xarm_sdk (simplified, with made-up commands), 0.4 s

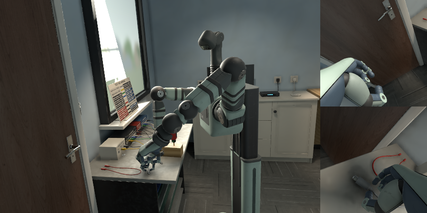R 465 -99 3, 3 17 -99, 99 -15 0, 9, tips 15 24 91, 14 55 91, 5 37 62, -8 34 55. L 477 383 306, -3 -17 -99, -99 16 0, 13, tips 14 -21 91, 14 -58 92, 6 -37 62, -8 -34 56. Base. Camera 520 1197 739, -12 -96 -25, -99 15 -8
right.set_servo_cartesian([465.4, -98.9, 2.6, 180.0, -9.9, 81.4])
right.set_gripper_position(97)
right.move_thumb(14.5, 24.0, 91.1)
right.move_index(14.5, 54.8, 91.5)
right.move_middle(5.4, 36.8, 61.9)
right.move_ring(-8.4, 34.2, 55.0)
left.set_servo_cartesian([477.5, 382.8, 305.7, 180.0, -9.8, -99.4])
left.set_gripper_position(142)
left.move_thumb(14.2, -21.3, 90.6)
left.move_index(14.1, -57.6, 91.6)
left.move_middle(5.5, -37.0, 62.4)
left.move_ring(-8.1, -33.9, 55.8)
base.move(0.0, 0.0, 0.0)

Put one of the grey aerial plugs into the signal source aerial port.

right.set_servo_cartesian([465.3, -98.8, 4.2, 180.2, -16.4, 81.4])
right.set_gripper_position(96)
right.move_thumb(14.5, 23.8, 91.4)
right.move_index(14.7, 54.8, 91.5)
right.move_middle(5.4, 36.6, 61.6)
right.move_ring(-8.3, 34.2, 55.2)
left.set_servo_cartesian([477.5, 382.8, 305.6, 180.0, -9.8, -99.4])
left.set_gripper_position(148)
left.move_thumb(14.2, -21.2, 90.6)
left.move_index(14.0, -57.5, 91.6)
left.move_middle(5.5, -36.4, 61.7)
left.move_ring(-8.9, -33.9, 56.3)
